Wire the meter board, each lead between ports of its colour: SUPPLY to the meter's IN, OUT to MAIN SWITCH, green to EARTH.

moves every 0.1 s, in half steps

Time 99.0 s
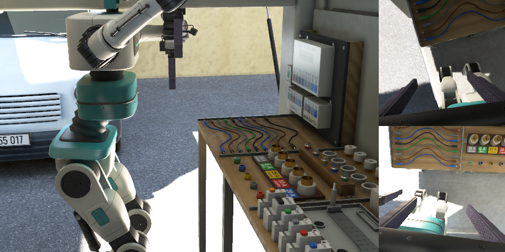C517 R490556629500600500503500400128e487505555 L483595691500600500503500400128e487551762

hold
B500500497
B500500490
B500500481
B500500471
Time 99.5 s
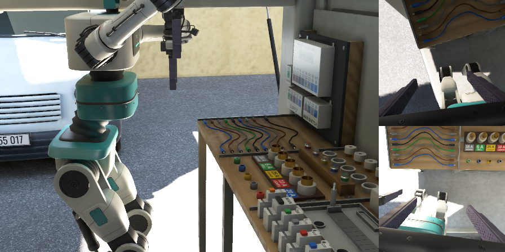C517 R489556626500600500499500400128e484505553 L484595689500600500499500400128e490551760

B500500462
L501500498 B500500454
R499500497 B500500446
B500500439
B500500434
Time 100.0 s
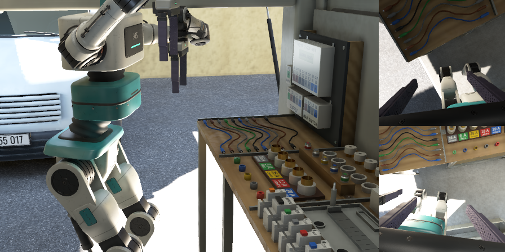C517 R482556611500600500479500402128e464505542 L490595674500600500479500402128e510551744

B500500429
B500500425
B500500423
B500500422
B500500422
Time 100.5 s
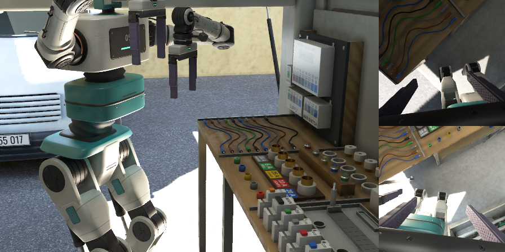C517 R469556596500600500454500411128e430505534 L494595654500600500454500411128e532551714

B500500423
B500500425
B500500428
B500500433
B500500439
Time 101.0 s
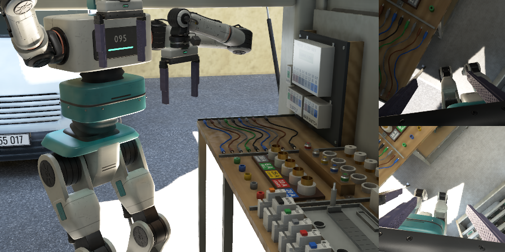C517 R451556584500600500431500428128e396505535 L491595632500600500431500428128e545551679

B500500446
B500500453
B500500461
B500500470
R502500501 B500500479
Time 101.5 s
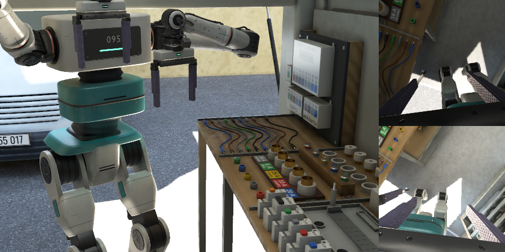C517 R438556579500600500419500442128e377505540 L486595620500600500419500441128e548551657

B500500488
R502500501 L501500503 B503500496
B512500501
B526500501
B539500500
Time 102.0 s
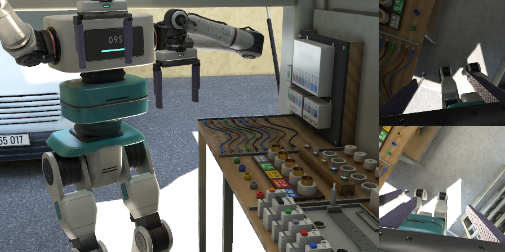C517 R442556573500600500418500443128e378505536 L490595613500600499418500442128e551551650

L502502494 B550500500
B556500500
B559500500
B557500500
B551500500
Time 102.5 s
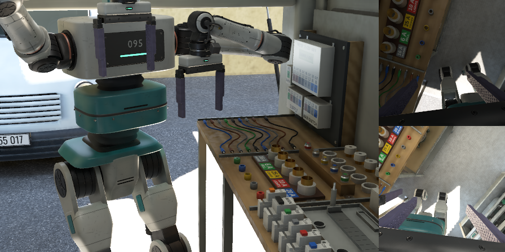C517 R460556546500600500418500443128e396505512 L509595587500600500418500442128e569551625

B542500500
B530500500
B517500500
B505500501
B499500506
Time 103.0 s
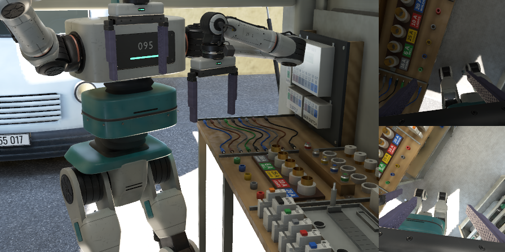C517 R467556537500600500418500442128e404505499 L515595578500600500419500442128e577552613

B499500513
B501500521
B502500528
B502500534
L499500502 B502500540
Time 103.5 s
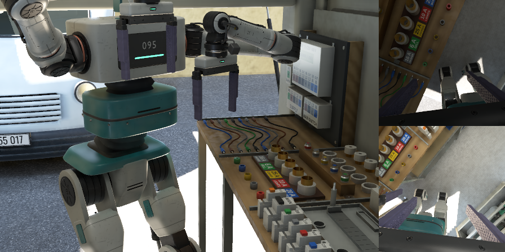C517 R473556539500600500424500435128e414505496 L518595584500600500424500435128e576551625

R502500501 B503500547
L502500501 B503500553
L502500501 B503500558
B503500562
B503500567
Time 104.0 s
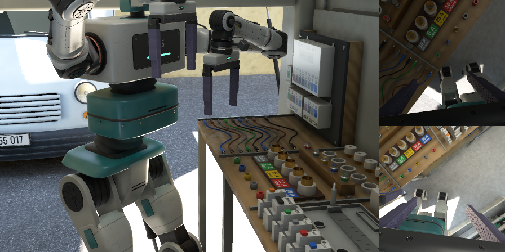C517 R489556545500600500439500421128e440505491 L523595598500600500439500421128e572551651

B503501571
B504501574
L499500502 B504500577
B504500579
B504500581
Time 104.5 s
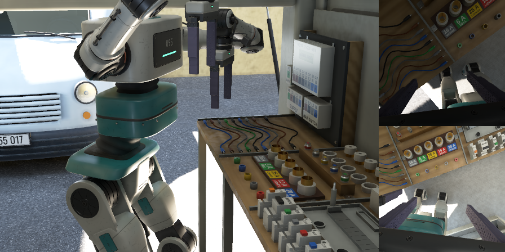C517 R509556561500600500467500406128e476505493 L524595622500600500468500405128e556551684

B504500582
B504500582
B504501581
B504501580
B503500578
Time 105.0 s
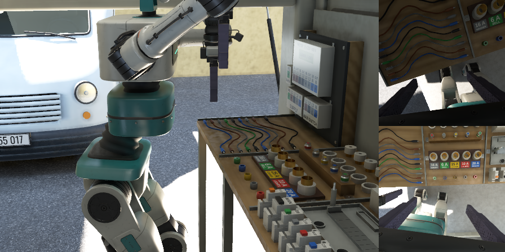C517 R523556582500600500498500400128e513505507 L519595645500600499499499400128e530551713

B503500576
B504500573
B504500570
B503500566
L500500500 B503500561
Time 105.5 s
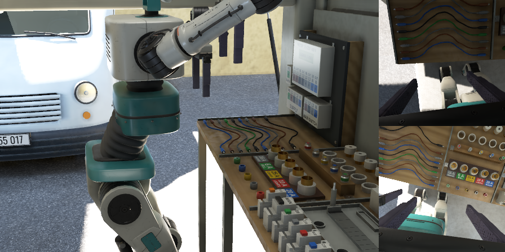C517 R529556602500600500525500403128e541505528 L508595661500600500526499403128e499551731

B503500555
B502500550
B502501545
B502501538
B502500531
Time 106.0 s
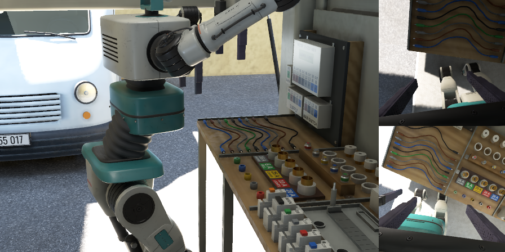C517 R530556615500600500541500409128e555505546 L500595670500600500541499409128e477551738

B501499525
L501500498 B501500518
R499500497 L501500498 B500500511
hold
hold
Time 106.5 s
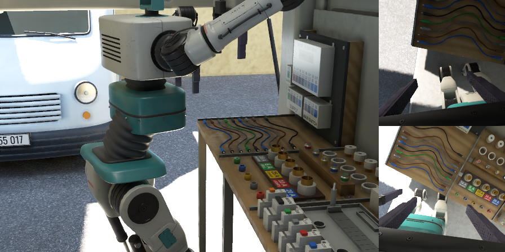C517 R530556619500600500546500411128e559505552 L496595673500600500547500412128e469552739

hold
hold
hold
R502500501
R507502509503500499500
R516506521508500494500
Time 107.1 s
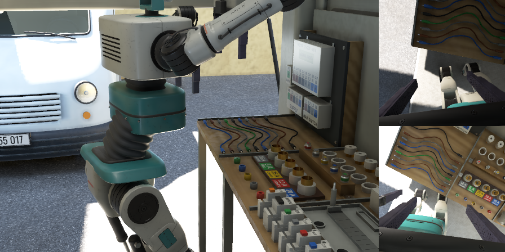C517 R531556620500600501546501411128e559506552 L496595672500600500547500411128e470551739

R527510531513500492500e498498489
R540510542521498488500e495496483
R553508553525496483500e498500482
R565504561529494478500e498502482
R578500568533492473500e497502480
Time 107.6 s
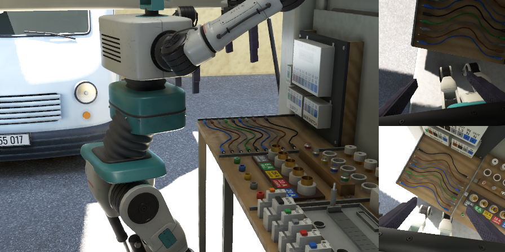C517 R543559633513597521550512414128e559506549 L496595672500600500547500411128e470552739

R588492569535488468500e496502475
R594482569535484461500e494502475
R599470569534478457500e495504473
R596460566533472450500e494504470
R588452558530468445500e492504468
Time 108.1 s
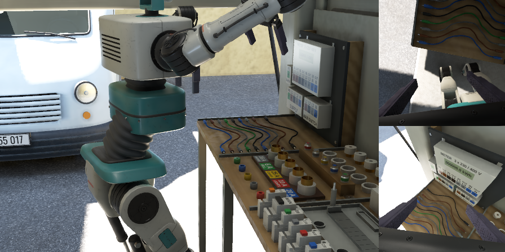C517 R569553652538575554570515430128e558506542 L496595673500600500547500411128e470551739

R571446551527464442500e492506468
R554444545522460438500e492508468
R533448537517456434500e492510468
R511456529511454434500e492510468
R491468520506452434500e492510468
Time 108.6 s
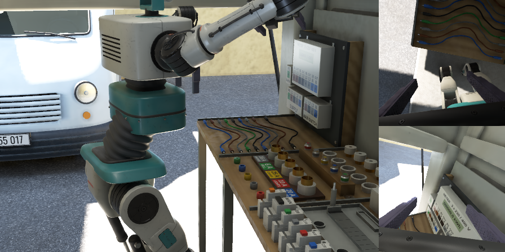C517 R581540663545540580589481459128e556508533 L496595673500600500547500411128e470552739

R473484512501450437500e492512468
R458500504496450439500e492512469
R446518498495452443500e492512474
R440530489493452449500e492512474
R438542482489454454500
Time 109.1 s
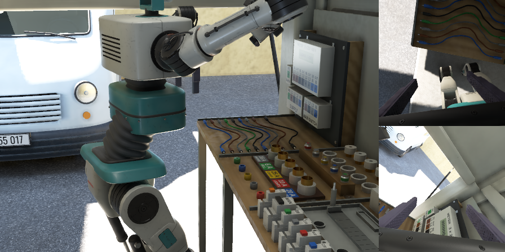C517 R569541664516522596570428505128e553511525 L496595673500600500547500411128e470552739

R438548476487458457500
R444550474490462462500
R449550471490464469500
R458548470490470475500
R466540475490476480500e497506490
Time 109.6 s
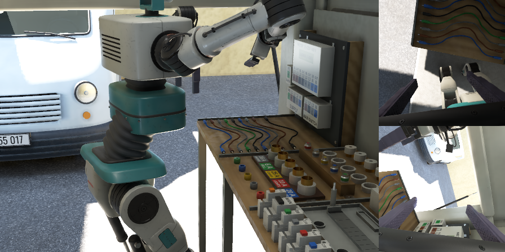C517 R554554656491531595535412532128e552514520 L496595672500600500547500411128e470552739

R475530481492482487500e498506493
R484520486494488492500e498502495
R492510493e498500499
Re500498500
hold
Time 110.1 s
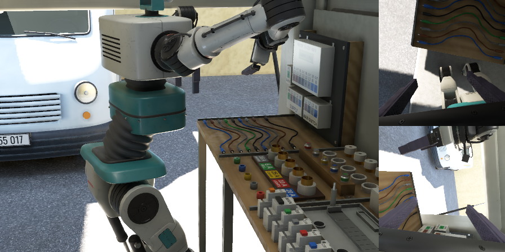C517 R550559653484535592524411538128e551515519 L496595673500600500547500411128e470551739

hold
hold
R500500500501498498500
R492502499500492494500
R479508499498482482500
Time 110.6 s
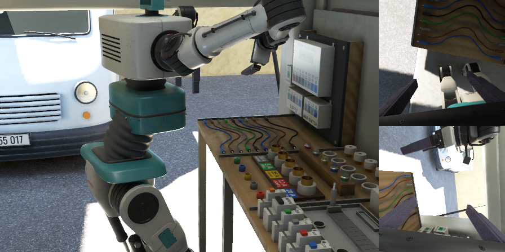C517 R549560653481536591519410539128e552515519 L496595672500600500547500411128e470551739

R463518497498470470500
R450528493496456458500
R445538483495442447500
R445552470495432437500e518504528
R453566458492422432500e523510531
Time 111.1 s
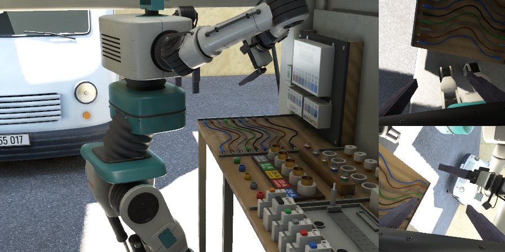C517 R537569649462552577462416538128e555514525 L496595673500600500547500412128e470551739

R469578444491416429500e523508538
R494584434490410426500e522506535
R522582427485408427500e522508540
R548576426482410430500e522510540
R571562432479414433500e521512541
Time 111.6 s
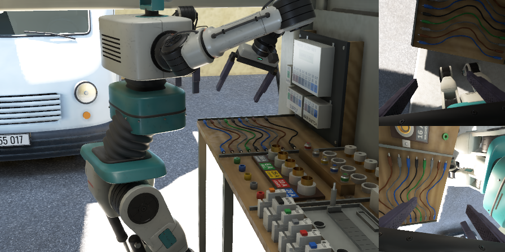C517 R540592629466590528407473475128e561517535 L496595673500600500547500411128e470551739

R588546438477420439500e520514541
R595530449474428446500e518514538
R593514459474440453500e516514540
R584502466475452462500e512514532
R571496474477462469500e510512525
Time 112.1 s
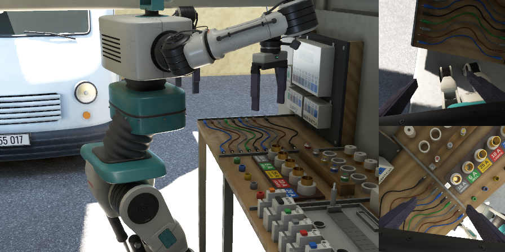C517 R563598618500600498429499430128e566521544 L496595673500600500546500411128e470552739

R555492483483474475500e507508522
R535492491489484483500e504504512
R517496495494492494500e502504505
hold
hold
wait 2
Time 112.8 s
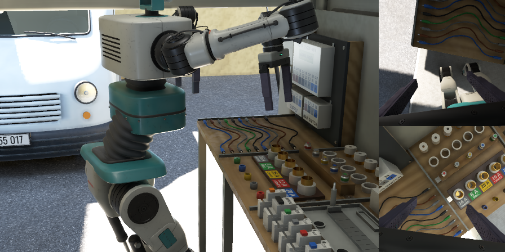C517 R571596615513599490440500420128e567523547 L496595673500600500547500411128e470552739

R505504504499508497460 L526506511501490498460e492482504
R510508508499514497460 L556514522501480496460e489472507
R515512512499520497460e503504510 L584526532499472496460e495482502
R519516513499528497500e505502527 L607536540498466493500e505502498
R522522516497530497500 L617538548501460490460
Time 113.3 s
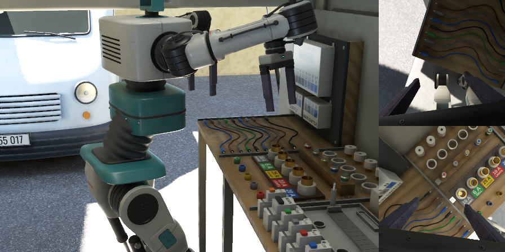C517 R574598617514598487430500428118e567524552 L511599678502600500561499421116e469548739

R522526516497532497460 L619538553505456487460
R522528516497534497460 L620532557509452486460
R524530517497536497460 L621526560513450488460
R524536517497536497460 L619528559516448491472
R523540519497536497460 L615534558515448493500e567500454
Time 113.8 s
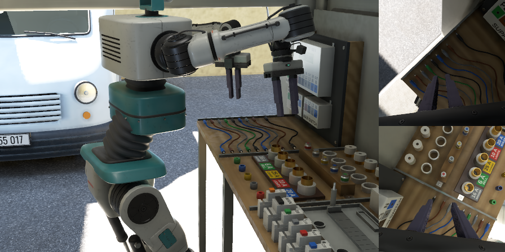C517 R580607622510597478409500459048e569528563 L547609696509599512591497459019e481552732

R523546519496534499500 L610540554515450495500
R522552516496532499500 L605542550514450496500
R517556512497528497500 L590548538513456500500
R513556511499524497500 L572550530510464501500
R509552510498518499500 L556550522506472500500
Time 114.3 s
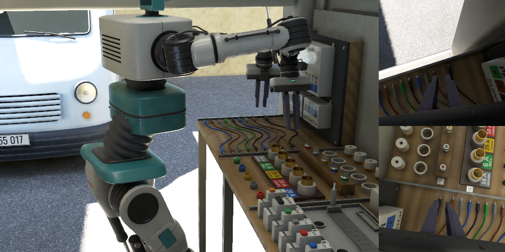C517 R585620626504596473401500485019e570536573 L571620708500597525600500498019e501555713

R506550506500510500500 L536550513504484499500
R505540504501504498500 L518544504
R502520501 L506522500
L501506498
hold
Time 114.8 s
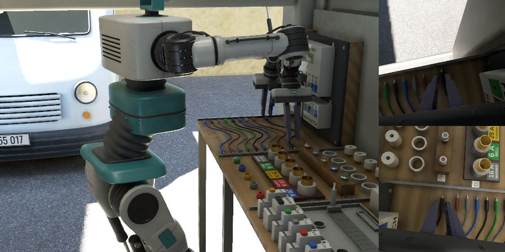C517 R587630627503596472400501492019e570541576 L577630711497596528600500508019e505558705

R500500500
hold
hold
R499506502500498500500 L503506499500496500500
R499514502501496503500 L505514498498494499500
R499520502 L505520498498496499500
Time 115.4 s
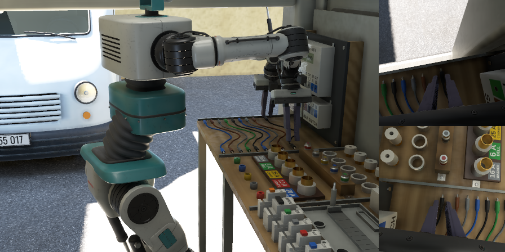C517 R586631628503596473400500490019e570542576 L578631710497596527599500510019e506559703

R499522502 L503522499
R499518502 L500520500
R500514500 L499514502
L500506500
hold
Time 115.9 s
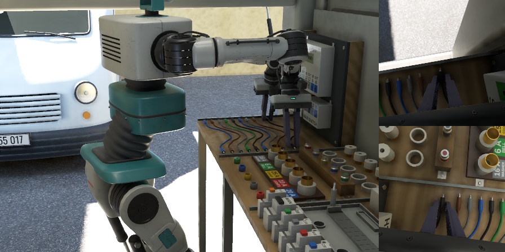C517 R586635628502596473400500490019e570545577 L578635710497596527599500511019e506561702

hold
R500500500500500500482 L500502500500500500482
hold
hold
hold
hold
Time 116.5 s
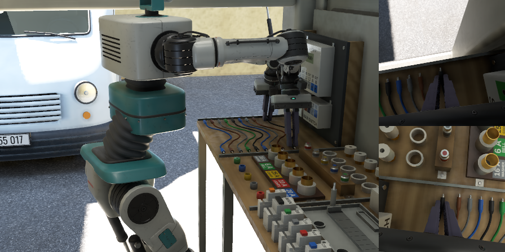C517 R586635628502596473400500490010e570544577 L578635710497596527599500511010e506561702

hold
R500484506502500501500 L500484494497500501500
R498464512506498500500e501474492 L500464487494502500500
R495446520508486501500 L498440482485514499500
R491440526510472501500 L494426475477530498500
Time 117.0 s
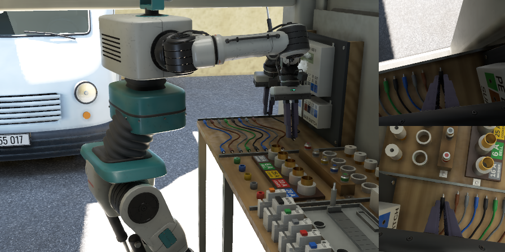C517 R586628630503597477401500485010e570540576 L578628707499598522600500506010e505558705

R487444530508456503500 L495426473475544500500
R490450528504444501500 L495434471474552501500
R492462529502438501500 L495444471479558499500
R493472527498438499500 L493456472482562496500
R493476527496438499500 L493464472486562493500
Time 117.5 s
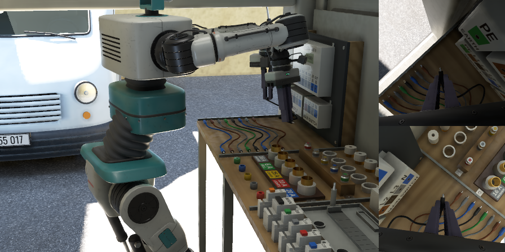C517 R583615639514598485425500433010e569533576 L576610699506600498587493452010e500553715

R494480528496438499500 L495466473489562490500e483488524
R497482527499436497500 L495468473492560487500
R500480530499436496500e496482499 L495470471495556485500
R506482532499434496500 L498474470496552482500
R510486533498434495500 L500478470495550479500
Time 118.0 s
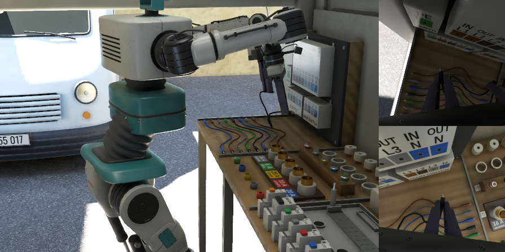C517 R583610647524597495479500402010e568530577 L575601691517597486547479414010e494551721

R517488531499438496500 L502482471495550477500
R522490529501444496500 L503484473498546476500
R539498522501464496500 L509488480499532478500
R553506519501484498500 L515494488497516484500
R552510514 L518498498497506490500
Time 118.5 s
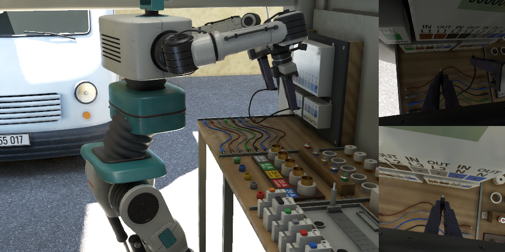C517 R593610654527596504514500401010e568531577 L578598686530593477515472405010e490555725

R543508509 L515500505499502496500
R524504504 L509502503
L504500501501500498500
R500500500
hold
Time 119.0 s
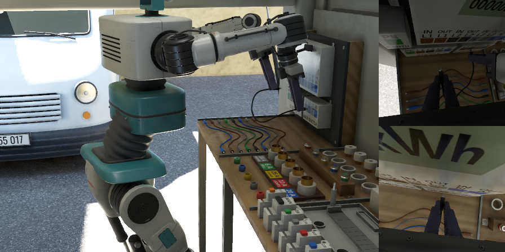C517 R597610655527596504514501401010e568533578 L580598686531592477513472405010e490555725

hold
R502500501
R504502501
R508502501
R515500501
R516500503
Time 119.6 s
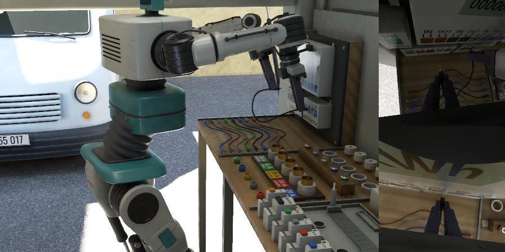C517 R599611655527596504514501401010e568534579 L580598686531592477514472405010e490555725

R520500503
R524500504
R528500504
R535500504
R530500504
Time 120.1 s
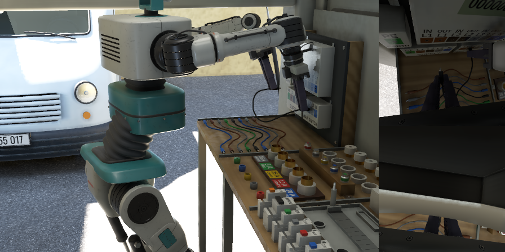C517 R601611655524597503514500401010e568535581 L579598686532592477513472405010e490555725

R522500504
R510500501
R504500501 L504504501
R498500499
R498498499
